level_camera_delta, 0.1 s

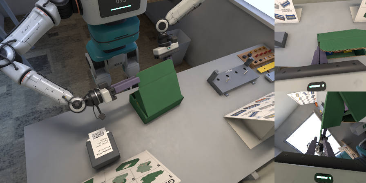R 20 521 407, 85 0 52, -39 67 63, 29. L 218 611 510, 31 80 -51, -84 -2 -54, 2. Base. Camera 749, 5 83 55, 100 -6 0

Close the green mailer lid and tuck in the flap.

R513500509500500500500 L500500500499500500499
